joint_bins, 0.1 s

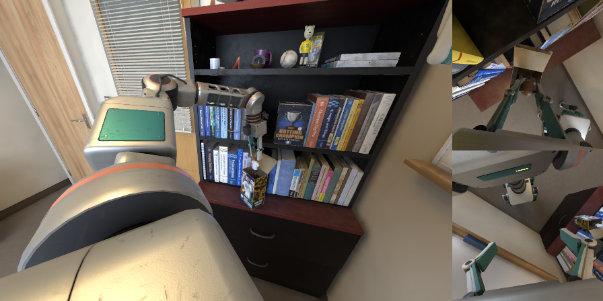R joints 154 -4 -97 57 -89 147 -170, 340 46 1413, 0 0 -100, 0 100 0, 144. L joints -23 118 17 90 -90 84 -14, 541 583 1060, 19 0 -98, 2 -100 0, 36. Torso joints 286. Camera 93 80 1404, 44 78 -44, 87 -49 0

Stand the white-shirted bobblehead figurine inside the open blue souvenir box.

128 128 128 128 128 128 128 255 122 126 128 130 127 120 133 57 128
